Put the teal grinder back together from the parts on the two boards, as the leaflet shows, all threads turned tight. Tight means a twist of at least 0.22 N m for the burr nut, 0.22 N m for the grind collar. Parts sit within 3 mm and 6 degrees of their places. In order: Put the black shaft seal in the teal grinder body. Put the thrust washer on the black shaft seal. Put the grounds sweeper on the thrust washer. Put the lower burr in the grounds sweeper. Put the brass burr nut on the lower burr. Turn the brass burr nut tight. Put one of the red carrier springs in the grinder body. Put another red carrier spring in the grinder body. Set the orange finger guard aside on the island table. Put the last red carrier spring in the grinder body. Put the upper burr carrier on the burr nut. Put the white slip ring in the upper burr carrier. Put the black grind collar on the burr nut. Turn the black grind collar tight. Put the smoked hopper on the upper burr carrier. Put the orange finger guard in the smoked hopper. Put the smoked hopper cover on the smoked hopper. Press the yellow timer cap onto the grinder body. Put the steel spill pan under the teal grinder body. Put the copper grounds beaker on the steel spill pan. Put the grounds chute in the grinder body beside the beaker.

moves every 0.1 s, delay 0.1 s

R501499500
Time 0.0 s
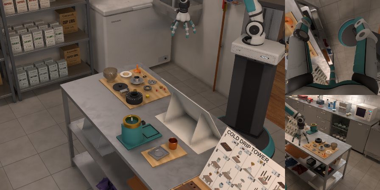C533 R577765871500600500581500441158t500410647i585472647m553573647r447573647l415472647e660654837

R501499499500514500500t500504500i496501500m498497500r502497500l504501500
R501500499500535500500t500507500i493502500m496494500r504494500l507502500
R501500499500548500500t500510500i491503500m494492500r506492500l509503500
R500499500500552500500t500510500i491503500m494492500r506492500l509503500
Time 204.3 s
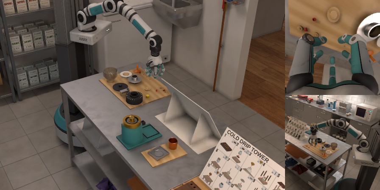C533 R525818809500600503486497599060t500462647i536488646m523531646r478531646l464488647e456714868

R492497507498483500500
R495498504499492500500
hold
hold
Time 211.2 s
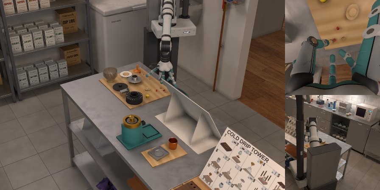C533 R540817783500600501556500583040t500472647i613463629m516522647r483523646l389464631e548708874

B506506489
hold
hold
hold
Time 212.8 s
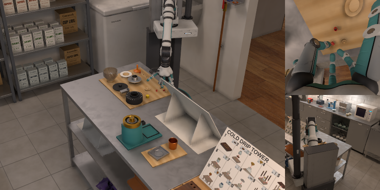C533 R542828787500600500560500580027t500479646i611464630m512517646r487519646l390464632e551708871

Rt500503499i499500501m498497499r501498500l499499499
Rt500507497i497501503m496494497r504495498l502500502
Rt500507497i494502505l505501504
R500502501500499500500t500497502i502500499m502502501r500500501l497499497
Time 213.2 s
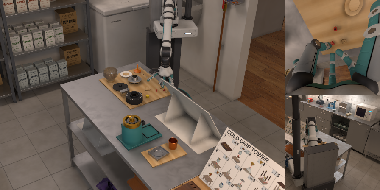C533 R542828787500600500560500580019t500484644i610464631m510513645r489516645l391464633e551708872

R500505501500498500500t500494503r498502502
R499508501500498499500i504499497
R499509500
R500510501
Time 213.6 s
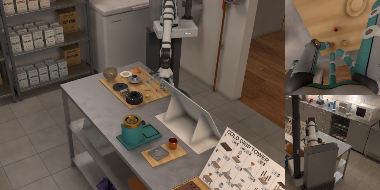C533 R542831787500600500558500581025t500479647i613464629m512516646r488516646l388463630e550710871

R500510501
R500508501
R499506500
R500505501
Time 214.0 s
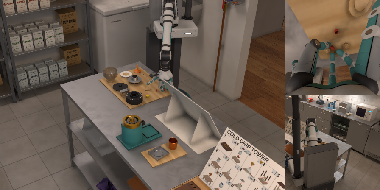C533 R542835787501600500558500581025t500479647i613464629m512516646r488517647l387463629e550712869

R500503501
hold
hold
Rt500504500m498498501r502497500
Rt500505500m496495501r503496500
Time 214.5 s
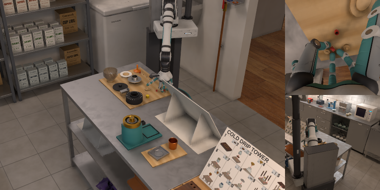C533 R542837787500600500558500581025t500479647i613464629m512516646r488517647l387463629e550713869

Rt500505500m497496500r503496500
Rt500505500m496495500r503496500
Rt500505500m497496500r503496500
Rt500502499m498498499r501498499
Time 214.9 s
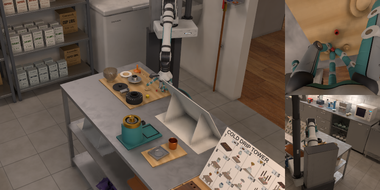C533 R542837787500600500558500581015t500485647i613464629m509512647r491513647l387463629e550713869

Rt500503497i497501502m498497497r502498497l504502504
Ri496501504l506502505
Ri495501504m498498498r502498498l506502505
Rt500502499i494502505l505501504
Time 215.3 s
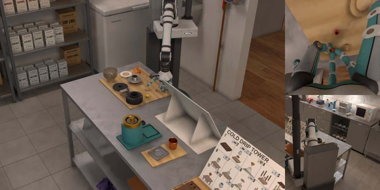C533 R542837787501600500558500581014t500485646i610464632m509512646r491512646l392465633e550713869

Rl505502504
Ri495501504r501498499
hold
R501499502
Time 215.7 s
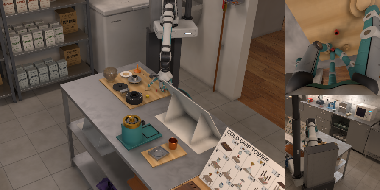C533 R542837787501600500558500581014t500485646i604466637m509512646r491512646l397467637e550713869

R504499505
R506499508500502500500
R508499510500506500500
R508499510500510500500
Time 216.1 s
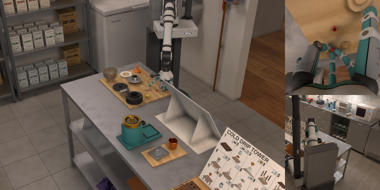C533 R544837789500600500560500580013t500485646i603466638m508512646r491512646l397467638e551712869

R507499509500513500500
R506499508500514500500
R506499507500515500500
R506499507500515500500
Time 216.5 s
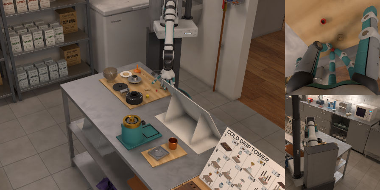C533 R547836793500600500575500566013t500485646i603466638m508511646r491512646l397467638e552709871

R507500508500514500500
R507500509500512500500
R506500508500508500500
R504500506500504500500
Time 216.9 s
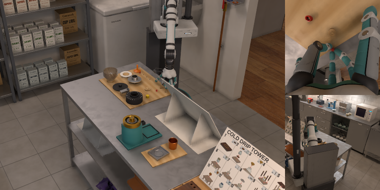C533 R550837796500600500586500550012t500486646i603466638m508511646r491512646l397467638e554707872

R502500503i501500499l501500501
hold
Rl501500500
Rt500501501i510497492m500499501r501500501l490496491
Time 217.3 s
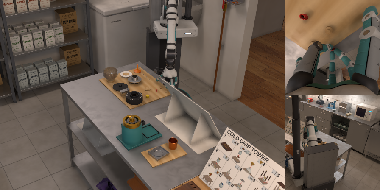C533 R551837797500600500587500549010t500487645i603466637m507510645r492511645l398467638e555706873

Rt500502501m499499501r502499501
Rt500500501i507498494m499500500r500501500l491497493
Rt500502499i500501500m498498499r502498499l500500501
Ri498501502l504502504
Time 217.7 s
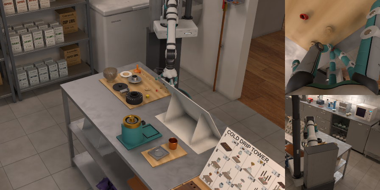C533 R551837797500600500587500549008t500488646i611464630m507510646r492511646l388463630e555706873

Rt500499500i500500499m501500500r500501500l503501503
Rt500493501i503499497m504505501r496505501l499500499
Rt500489501m506509501r494508501l496499496
hold
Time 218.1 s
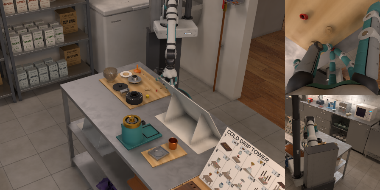C533 R551837797500600500587500549013t500485646i608465633m509511646r491512646l391464633e555706873

Rt500494500
Rt500496500
Rt500498500i504499496
R499498501m501502500r499501500
R499494501t500496501m503504500r497504500
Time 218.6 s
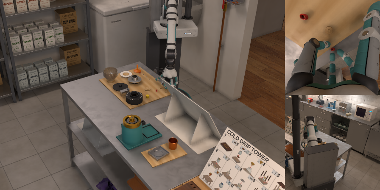C533 R551837797500600500587500549028t500477646i609465633m513518647r487518647l391465633e555706873

R500489501t500493501m505507500r495507500
R500485501
R500483501t500496500
R499484501
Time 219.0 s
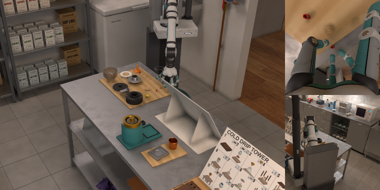C533 R551833797500600500587500549041t500471647i609465633m517523647r483523647l391465633e555704874

R499488501
R500491501
R500493501
hold
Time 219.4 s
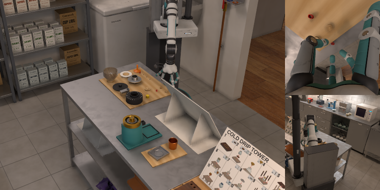C533 R551828797500600500587500549045t500470647i609465633m518525647r482525647l391465633e555701876

hold
hold
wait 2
Rt500491503m505507503r495507503
Rt500474505m516522505r484522505
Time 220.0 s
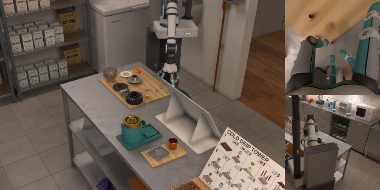C533 R551827797500600500587500549045t500469647i609465633m518525647r482525647l391465633e555700877

Rt500454503m528538502r475534503
Rt500451497m529540497r471540497
Rm521529495r479529495
Rt500484495m511515495r488517495
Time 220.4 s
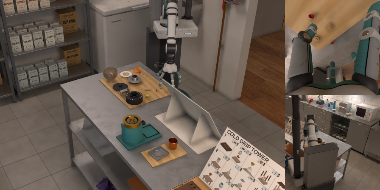C533 R551827797500600500587500549142t500419650i609465633m546564650r455562650l391465633e555700877

hold
hold
hold
R500501500500509500500t500505500m499499500r501499500
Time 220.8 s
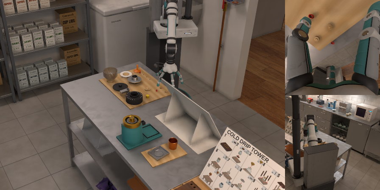C533 R551827797500600500587500549158t500410647i609465633m553573647r447573647l391465633e555700877

R500503500500519500500t500510500m497496500r503496500
R500504500500526500500t500512500m495493500r505493500
R500503501500531500500t500510500m494492500r506492500
R500502501500533500500t500507500m494491500r506492500
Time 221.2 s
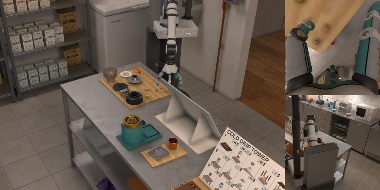C533 R551829797500600500598500520147t500421647i609465633m549567647r451567647l391465633e555701876

R500502500500533500500t500505500m494491500r506491500
R500503500500533500500t500504500m494491500r506491500
R500503500500534500500t500505500m493491500r506491500
R500502501500534500500t500506500m493491500r507491500
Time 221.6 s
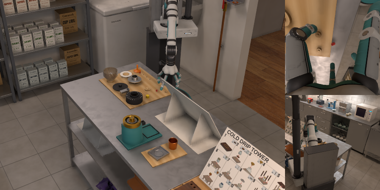C533 R552830797500600500595500469125t500428647i609465633m541556647r459556647l391465633e555702875

R500503501500533500500t500507500m493491500r507491500
R500503501500533500500t500507500m493491500r507491500
R500503500500532500500t500507500m493491500r507491500
R500503500500526500500t500508500m493490500r507491500
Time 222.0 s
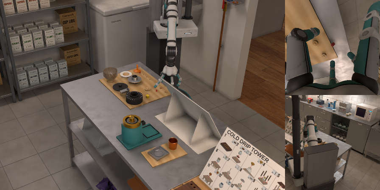C533 R552832796500600500568500427102t500437647i609465633m533546647r467546647l391465633e555703875

R500503501500519500500t500508500m493490499r507490499
R499502501499511500500t500508500m493490495r507490495
R499500501t500509500m493490491r507490491
Rt500510500m494491488r506491488
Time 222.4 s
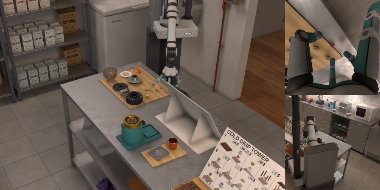C533 R552833796500600500548500412075t500446647i609465633m524534644r476534644l391465633e555704874

Rt500511496m494492490r506492490
Rt500511492m494492494r506492494
Rt500511489m494491498r506491498
Rt500510489m494491499r506491499
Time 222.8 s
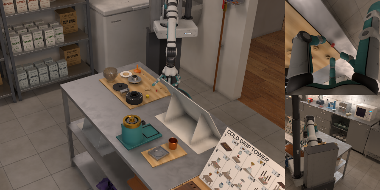C533 R552833796500600500548500412049t500461641i609465633m517523633r483523633l391465633e555704874

Rt500510493m497496500r503496500
Rt500509497m497496500r503496500
Rt500508499
Rt500506500
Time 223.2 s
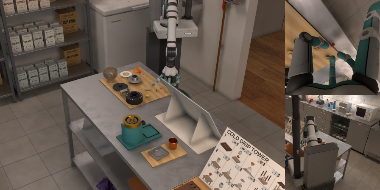C533 R552833796500600500548500412030t500473633i609465633m512517633r488517633l391465633e555704874

Rt500505500
Rt500505500
Rt500501499i503498497m499499499r501498499
Rt500501500i504498496m499500500r500499500
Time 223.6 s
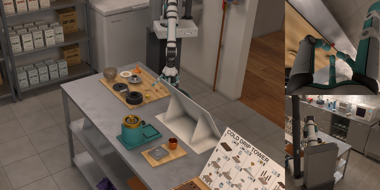C533 R552833796500600500548500412023t500480633i609465633m511515633r489515633l391465633e555704874

Rm499499500r501499500
Rt500502499i501500499m499498499r501499499l498499498
Rt500501500i502499498m501500500r500501500l496499496
Rt500502500i503499497r500501500l498499498
Rt500501501
R500500501
R500503501l496499496
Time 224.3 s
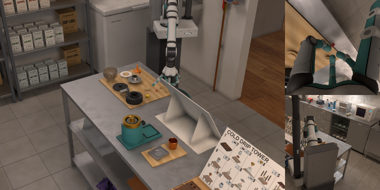C533 R552833796500600500548500412021t500481633i612464630m511515633r489515632l391465633e555704874

R500506501
R500509501
R500510501l498499498
R500509501
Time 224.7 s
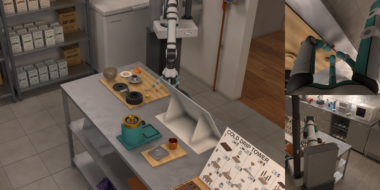C533 R552836796500600500548500412021t500482633i612464630m511515633r489515632l391465633e555705873

R500507501
R499505501l496499496
R499504501
hold
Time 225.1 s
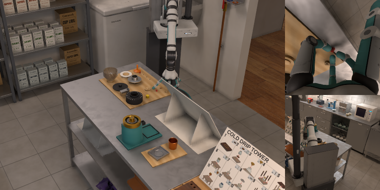C533 R552840796500600500548500412021t500482633i612464630m511515633r489515632l391465633e555708872

hold
Rt500502500i501500499m499499500r501499500
Rt500505500m497496500r503496500
Rt500505500
Rt500505500m497496500r503496500
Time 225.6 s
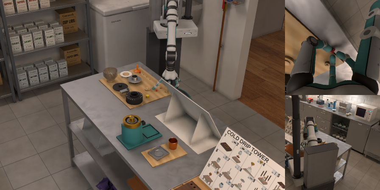C533 R552840796500600500548500412018t500483633i611464631m510514633r490514633l391465633e555708871

Rt500505500m497496500r503496500
Rt500505500m497496500r503496500
Rt500505500m497496500r503496500
Rt500501499m499499499r500499499
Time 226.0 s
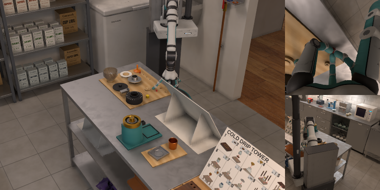C533 R552840796500600500548500412007t500490633i610464631m507510633r493510633l391465633e555708871

Rt500503497i501500499m498497497r502497497l498499498
Rt500503496i498501502m498497496l501500500
Ri496501503r502498497l502500502
Ri496501503l502501502
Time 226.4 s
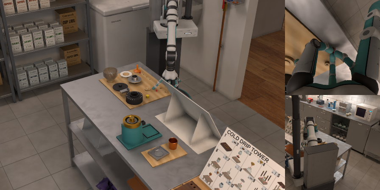C533 R552840796500600500548500412006t500490633i609465632m507509633r493509633l392465634e555708871

hold
Rt500503498i495501503r502498498l501501501
Ri495502504
Ri495502504l502500501
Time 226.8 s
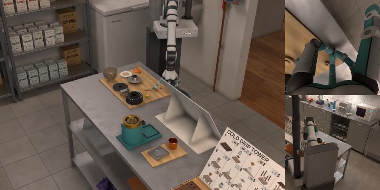C533 R552840796500600500548500412006t500490633i605466636m507509633r493509633l394466635e555708872

R500496501i495502503
R500493501i498500501
R500491500i499500500l503501502
R499490500i499500500l504502503
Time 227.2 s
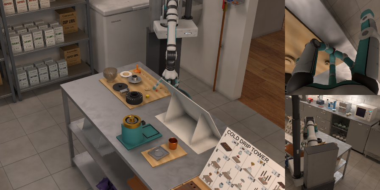C533 R552839796500600500548500412006t500490633i598468640m507509633r493509633l396466637e555707872

R499489500
R501488499
R505483492501499500500
R510478484
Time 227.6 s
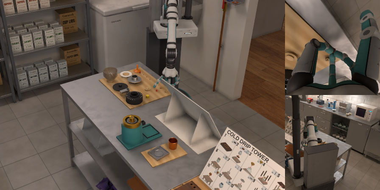C533 R552834796500600500548500412006t500490633i597468640m507509633r493509633l400468639e555705873

R516477475500498500500
R520479469500497500500
R521482465500497500500
R522484465500497499500
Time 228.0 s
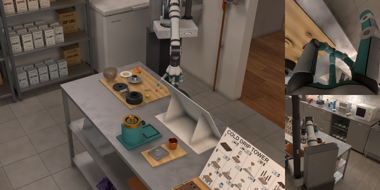C533 R559825786500600501551501414006t500490633i597468640m507509633r493509633l400468639e558708872

R520489468499497499500
R518495472499498500500
R511502481
R505506491
